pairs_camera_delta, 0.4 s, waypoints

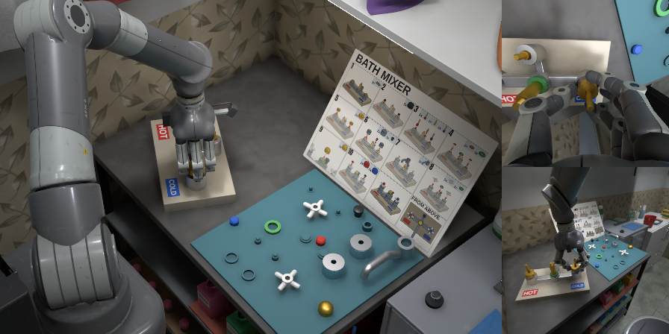R -129 -10 1778, 1 75 67, 17 66 -74, 40, tips 0 -26 175, 30 9 173, 0 37 179, -30 9 173. Base. Camera 1343, 0 -71 -71

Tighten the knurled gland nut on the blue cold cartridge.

position x=-1 y=+2 z=-2 rotation rx=+0.0 ry=-17.4 rz=-17.3 grip=+8 thumb thumb_x=+0 thumb_y=-9 thumb_z=+0 index index_x=+0 index_y=+23 index_z=+5 middle middle_x=+0 middle_y=-3 middle_z=-2 ring ring_x=+0 ring_y=+22 ring_z=+5 | base forward=+0 left=+0 turn_left=+0.0
